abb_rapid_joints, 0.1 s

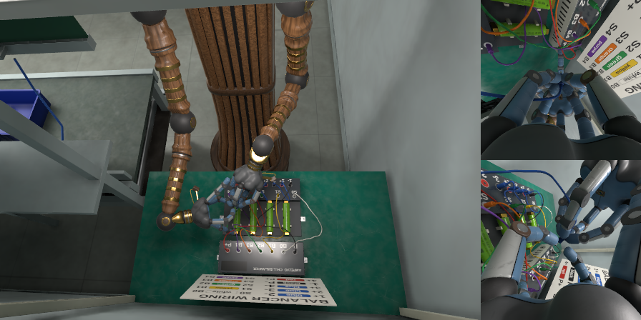R joints -15 26 29 55 60 -112 -50, 629 8 237, -27 94 -20, 78 34 53, 22, tips 0 -20 163, 147 0 157, 0 22 163, -146 0 158. L joints -40 -11 20 118 12 -61 -101, 613 28 248, 63 -38 -68, 53 85 1, 7, tips 0 13 177, 13 1 177, -1 -13 178, -14 0 177. Torso joints 623. Base. Camera 931 175 1466, -39 -11 -92, -4 99 -10
T_ROB_R: MoveAbsJ [-14.7,26.3,29.2,55.3,59.6,-111.9,-50.1], vmax, fine, tool0;
T_ROB_R: g_MoveTo 22.4;
T_ROB_R: Set_thumb [0.0,-20.4,163.0];
T_ROB_R: Set_index [146.5,0.3,157.0];
T_ROB_R: Set_middle [-0.2,21.6,163.1];
T_ROB_R: Set_ring [-145.6,0.1,157.8];
T_ROB_L: MoveAbsJ [-39.8,-11.1,19.8,118.3,12.1,-60.8,-101.5], vmax, fine, tool0;
T_ROB_L: g_MoveTo 6.7;
T_ROB_L: Set_thumb [0.0,12.9,177.4];
T_ROB_L: Set_index [12.6,0.9,177.1];
T_ROB_L: Set_middle [-0.5,-13.4,177.5];
T_ROB_L: Set_ring [-14.1,-0.1,176.6];
Set_torso [623.0];
Set_base [0.0,0.0,0.0];

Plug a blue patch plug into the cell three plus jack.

T_ROB_R: MoveAbsJ [-12.8,26.9,29.2,57.0,59.6,-114.7,-48.6], vmax, fine, tool0;
T_ROB_R: g_MoveTo 21.5;
T_ROB_R: Set_thumb [0.0,-20.8,163.4];
T_ROB_R: Set_index [146.2,0.1,157.4];
T_ROB_R: Set_middle [-0.3,20.5,162.9];
T_ROB_R: Set_ring [-145.7,0.1,157.6];
T_ROB_L: g_MoveTo 0.0;
T_ROB_L: Set_thumb [0.0,2.9,171.4];
T_ROB_L: Set_index [0.6,-1.0,170.0];
T_ROB_L: Set_middle [-0.5,2.6,168.5];
T_ROB_L: Set_ring [-3.1,-0.1,170.6];
